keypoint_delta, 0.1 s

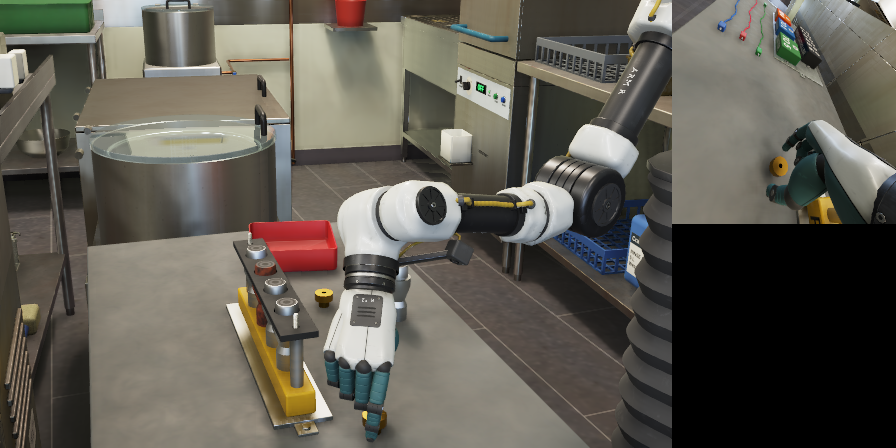R 46 512 784, 0 100 0, -15 0 -99, 36, tips 15 12 124, 15 82 126, 6 44 67, -10 40 59, -21 39 54. Base. Camera 538, 0 34 94, 100 0 0

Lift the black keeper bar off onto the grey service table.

R497469503504500504495500497t500499500i500501499m500500506r500500503l500500502 B500500500
